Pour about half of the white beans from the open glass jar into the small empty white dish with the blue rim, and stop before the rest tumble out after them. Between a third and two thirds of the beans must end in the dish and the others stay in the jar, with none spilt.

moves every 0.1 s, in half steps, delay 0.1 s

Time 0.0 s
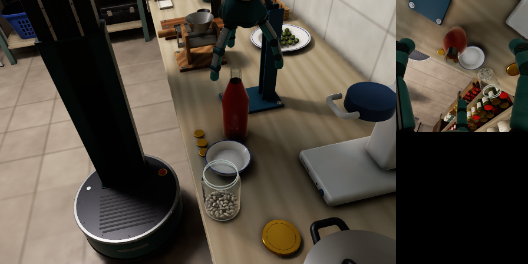C544 R519594406500600500520500402148t500416653i573542653m427542653e465529420

hold
R499500498502504499500t500506500i495497500m505497500
R499498492502508499500t500511500i491495500m509495500
R500496483506516498500t500507502i491495503m509495503
R500494474509526496500t500499500i500500499m500500499
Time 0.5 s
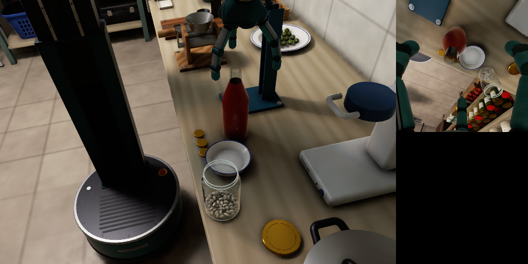C544 R519594405501600502513502401134t500425653i565538653m435538653e464528418

R497494465511532496500t500500499i498499499m502499499
R495492461511534496500i500500498m500500498
R493492462511534496500t500503499i498499499m502499499
R493492462511534496500t500508502i490494502m510494502
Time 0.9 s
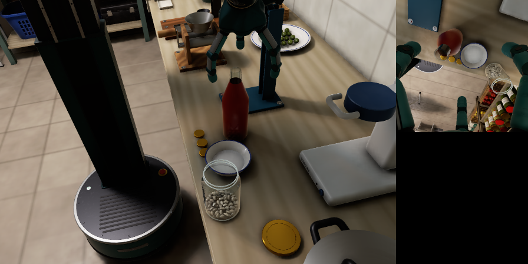C544 R519592397505599510489511401132t500425652i564537652m436537652e460527411

R491494461514534497500t500518502i477487502m523487502
R491494461514534497500t500500499i501501500m499501500
R488492459512534497500t500494498
R486494458512534497500
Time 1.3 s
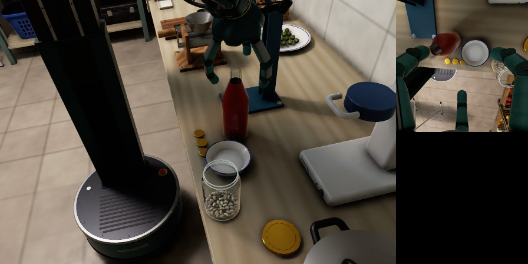C544 R517590389510598518464520409119t500430653i557533654m443533654e455530405

R485496461514534497500
R483496462514534497500t500499500
R483496462514534497500
R482496464514534497500
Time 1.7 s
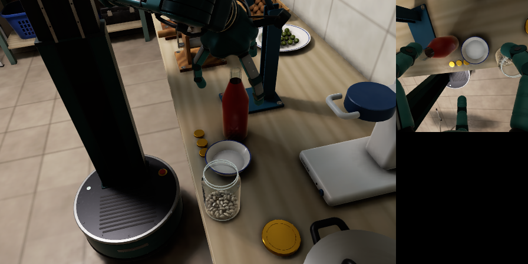C544 R513589380518595524443530424129t500426652i563536653m437536653e447537401

R482496464513534495500
R480494465513534495500
R480492467513534495500
R481492469511534496500
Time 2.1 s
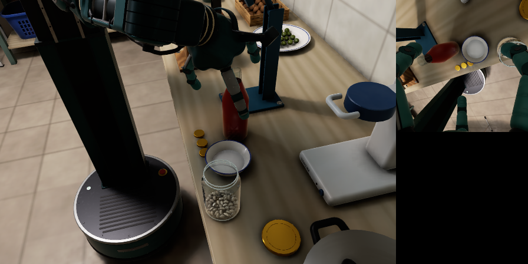C544 R510588373528592528427539444129t500426652i563536653m437536653e440545399

R479492469511534496500
R479492469511534496500
R480490465514534497500
R479490463514534497500
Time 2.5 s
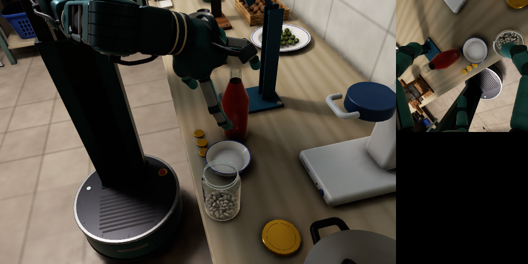C544 R505586366537589528416545469129t500426652i563536653m437536653e433552399

R478488461512534497500
R476490460512534497500
R475490458512534497500
R474490456512534497500
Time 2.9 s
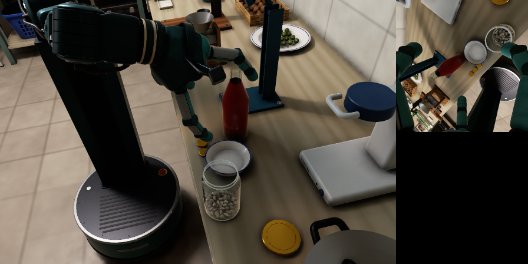C544 R501583357546585525413549495129t500426652i563536653m437536653e427556398

R474490456512532497500
R476492460512528497500
R481494469507522497500
R488496481504514499500
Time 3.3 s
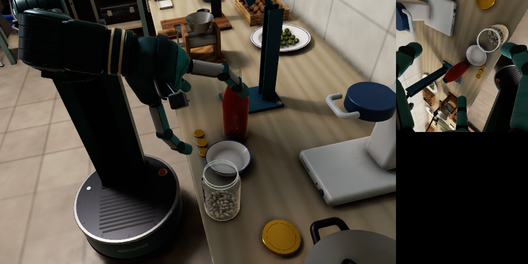C544 R496581348553582522415550518129t500426652i563536653m437536653e422558397

R493498492502506499500
R499500496500502500500
hold
hold
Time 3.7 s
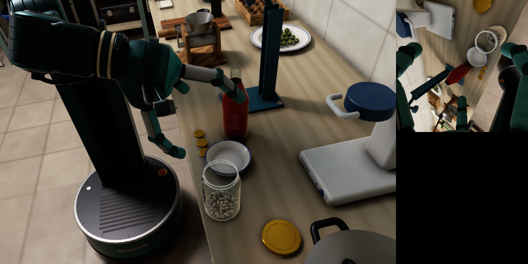C544 R495581347553582521416550521129t500426652i563536653m437536653e422558397

hold
R498504501
R498514501e500514500
R500526500e500528500
R500538500e500538500
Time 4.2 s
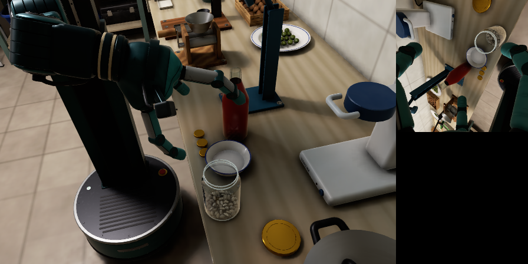C544 R495584347553582521416550520129t500426652i563536653m437536653e422561397

R502548499e501542502
R500550500e501544502
R500544500e500542500
R500542500e500542500
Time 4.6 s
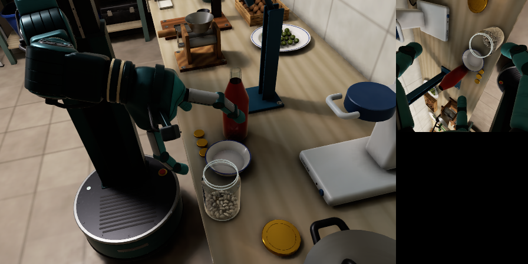C544 R495594347553582521416550520129t500426652i563536653m437536653e422570397

R500542500e500542500
R500540500e500542500
R500542500e500542500
R500540500e500542500
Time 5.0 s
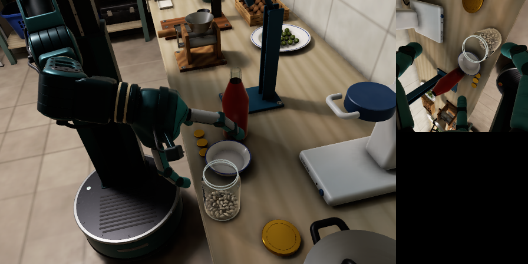C544 R495603347553582521416550520129t500426652i563536653m437536653e422580397

R500542500e500542500
R500542500e500542500
R500540500e500542500
R500534500e500542500
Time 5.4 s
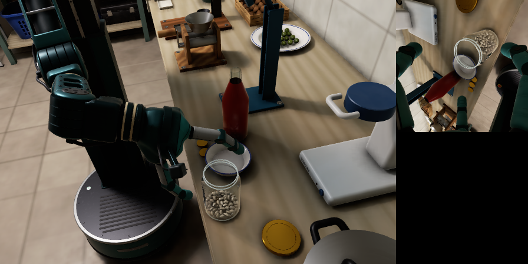C544 R495612347553582521416550520129t500426652i563536653m437536653e422589397

R498522501e501534497
R500510500
R500502500
hold
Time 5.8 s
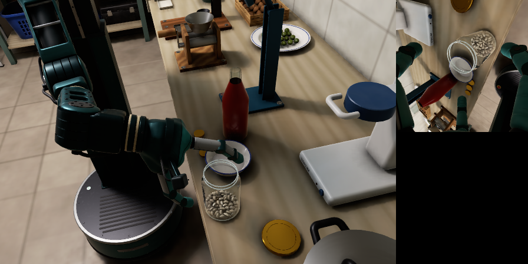C544 R495616347553582521416550520129t500426652i563536653m437536653e422593397

hold
hold
R504514500t500502500i499499500m501499500
R508528503t500506501i495497501m505497501
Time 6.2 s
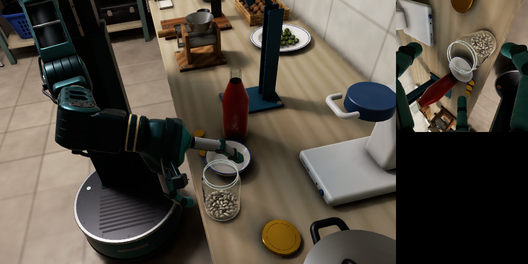C544 R495617347553582521416550520129t500427652i563536653m437536653e422593397

R513542506t500504500i499499500m501499500
R520550507t500502500i498499500m502499500
R522554506t500508501i490494501m510494501
R520552507500502500500t500502500i497498499m503498499
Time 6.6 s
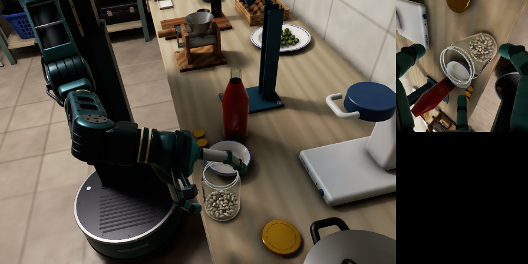C544 R499627349553582521416550520119t500432653i558534653m442534653e423594398

R516546507t500502500i498499499m502499499
R513536506t500500499i499500499m501500499
R510524504t500502500
R505514502t500503500
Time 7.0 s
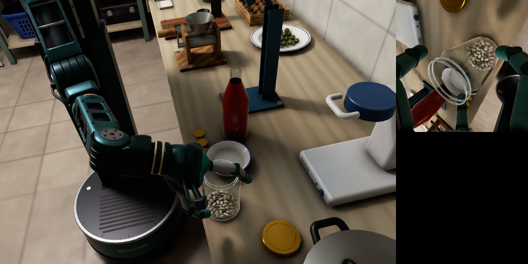C544 R502635350553582521416550521111t500435653i555532652m445532652e425595399

R503506501500500500500t500505500i492495500m508495500
Rt500502500i499500500m501500500
R500500500
Rt500501500i498499500m502499500
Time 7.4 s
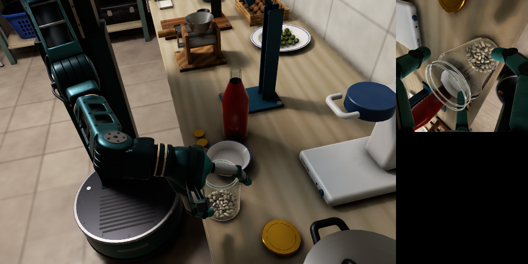C544 R502636350553582521416550521105t500438653i552530653m448530653e425594399

Rt500503500i496498500m504498500
Rt500504500
Rt500505500i496498500m504498500
Ri496498500m504498500
Rt500503500i496498500m504498500
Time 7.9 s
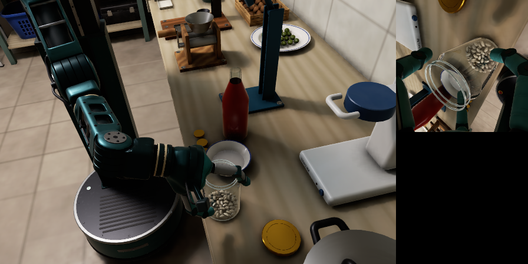C544 R502636350553582521416550521095t500443653i548527652m452527652e425594399

Rt500502500i496498500m504498500
Rt500503500i496498500m504498500
Rt500504500i496498500m504498500
Rt500505500i496498500m504498500
Rt500505500i501500500m500500499
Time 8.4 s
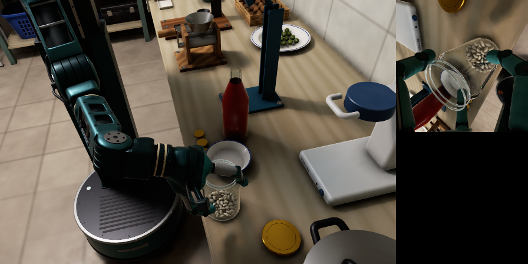C544 R502636350553582521416550521084t500449653i543525653m457525653e425594399

Rt500503500i496498500m504498500
Rt500510498i485491497m515491497
Rt500517497i475486494m525486494
Rt500520496i472484492m528484492
Rt500517497m528484492
Ri473485492
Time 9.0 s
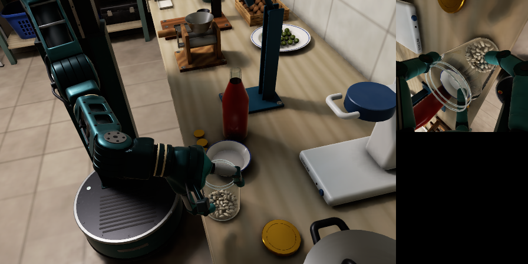C544 R502636350553582521416549521078t500454651i541524652m458524652e425594399

Rt500515498i473486492m529484492
Ri473486492m529485492
R501498502i473486492m529485492
R503488501i473486492m528485492
R503478503499498496500i473487492m529486492
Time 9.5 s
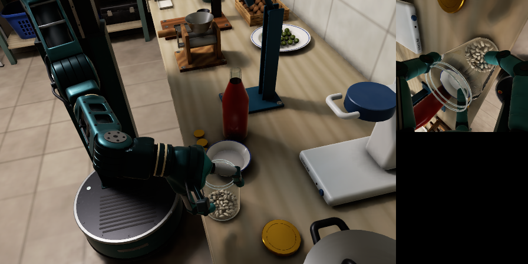C544 R502636350553582521415549521077t500455651i541524652m458524652e425594400

R505466507490490496500i474488493m528486493
R506462510481484495500i474488493m528486493
R512462515474480495500i474489492m529486492
R516466519473478496500t500513498i474489493m530486492
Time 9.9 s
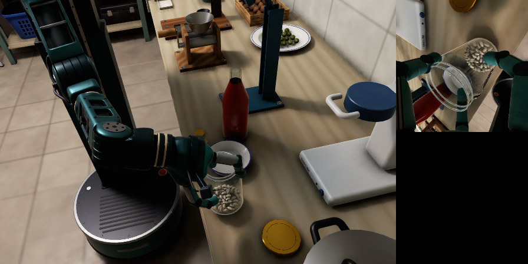C544 R504629352554583517416553509077t500455652i540523652m457525652e426596401

R520472522472478494500i473490493m530486492
R520478522472476494500i473490493m530486492
R520484524473476496500i473490493m530487492
R521488522470476495500i473491493m529487492
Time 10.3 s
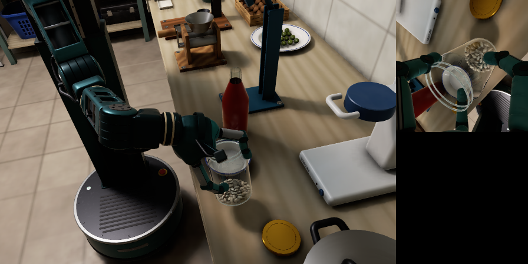C544 R508624356555583508418555482077t500455652i540523652m457525652e428597403

R520494524472476494500i473491493m530487492
R520494524472476494500i473492493m530487492
R520498522473478496500i473492493m530487492
R519500520471478497500i472492493m530488492
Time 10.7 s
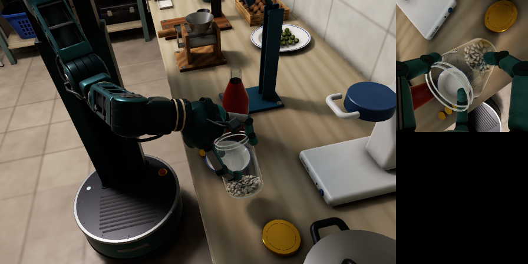C544 R513623361557582500426551457077t500455652i539523652m457525652e430598406

R516502519470476495500i472492492m530488492
R515504522472476494500i472493492m530488492
R514506520472476494500i472493492m530488492
R513508516470476495500t500512498i472493492m530488492
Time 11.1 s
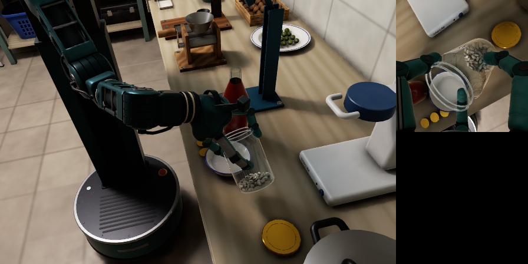C544 R517624365561579493437542434076t500455652i539523652m457525652e431600409

R510510515470478495500i472493492m530488492
R510510515473478496500i472493492m530488492
R508510514473476496500i472494492m530488492
R507512512470476495500i472494492m530488492
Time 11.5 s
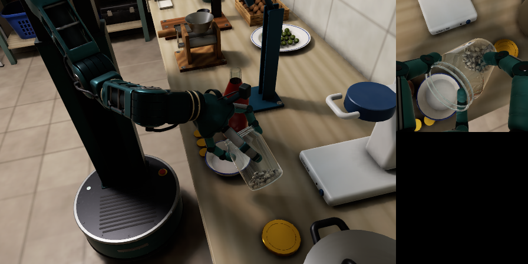C544 R520627368565574487452527417076t500455652i539523652m457525652e432601411

R504514511470478495500t500511498i472494492m530488492
R504514509470478495500i472494492m530488492
R503514507471476497500i472495492m530488492
R500514504471476497500i472495493m530488492
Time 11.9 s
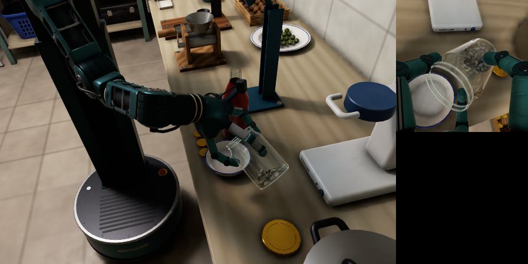C544 R521630370571568482468509406076t500455651i539523652m457525652e432603413

R499512503472478494500i472495493m530488492
R497514503474480495500i472495493m530488492
R496510501480484497500t499510499i472495493m530488492
R498504501487490499500i472496493m530488492
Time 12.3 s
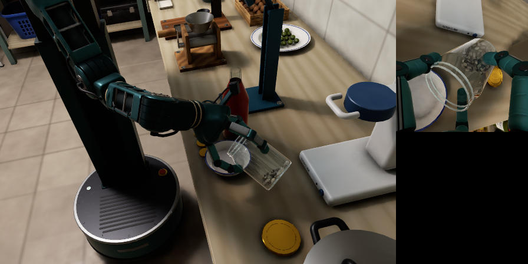C544 R521633371576562481484490402076t500455651i539522652m457525652e431604414

Ri472496493m530488492
Ri472496493m530488492
R498498501499500498500i472496493m530488492
Ri472496493m530488492
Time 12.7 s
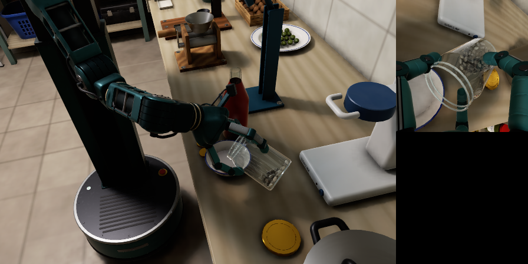C544 R521634371577561481487486402077t500455652i539522652m457525652e431604414

Ri472496493m531488492
Ri472496493m531489492
R500498500t499510499i472496493m530489492
Rt499510499i472496493m530489492
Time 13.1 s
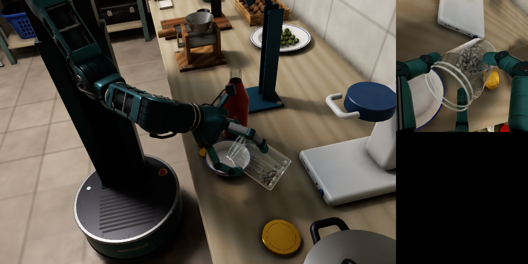C544 R521634371577561481487486402077t500455652i539522652m457525652e431604414

Rt499510499i472496493m531489492
Ri472496493m531489492
R498498501499498498500i472496493m531489492
R499500503496496495500t499510499i472496493m531489492
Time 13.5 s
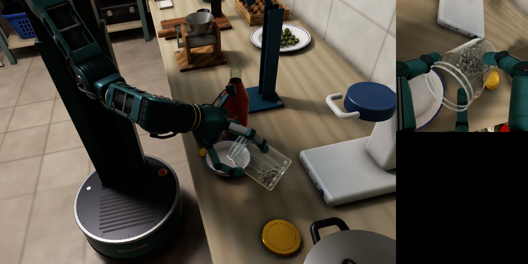C544 R521634371577561481487486402077t500455652i539522652m457525652e431604414

R498500505489496489500t499510499i472496493m531489492
R497502510484494482500t499510499i472496493m531489492
R496504512483492479500t499510499i472496493m531489492
R497504514480492476500t499510498i473496493m531490491
